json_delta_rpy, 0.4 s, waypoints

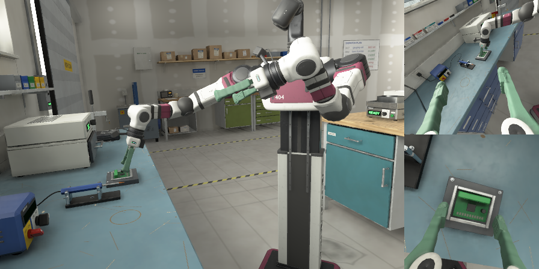R 478 -578 60, 27 -27 -92, -71 -71 0, 90. L 563 -83 329, 2 -93 -38, -99 4 -16, 100. Camera 1271 217 382, -86 -47 -20, -47 88 -6

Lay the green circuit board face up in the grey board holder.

{"right": {"position": {"x": -7.4, "y": 5.0, "z": 60.0}, "rotation": {"roll": 0.4, "pitch": 0.1, "yaw": -0.6}, "grip": 1.00}, "left": {"position": {"x": -0.3, "y": 0.0, "z": 0.0}, "rotation": {"roll": 0.0, "pitch": 0.4, "yaw": 0.1}}}
